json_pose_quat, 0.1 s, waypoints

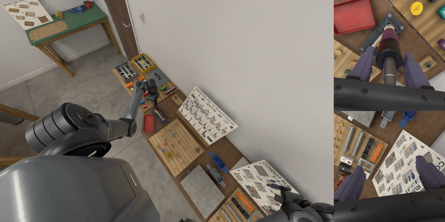R 511 -392 389, 0 0 -100, 74 67 0, 94. L 383 486 225, 0 0 -100, 84 54 0, 54. Base. Camera 195 48 1053, 24 33 -91, 81 -59 0
{"right": {"position": [0.511, -0.392, 0.389], "rotation": [0.000, 0.405, 0.914, 0.002], "gripper": 0.094}, "left": {"position": [0.383, 0.486, 0.225], "rotation": [0.001, -0.477, -0.879, -0.001], "gripper": 0.054}, "base": [0.000, 0.000, 0.000]}

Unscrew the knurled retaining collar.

{"left": {"rotation": [0.001, -0.739, -0.674, 0.000]}}
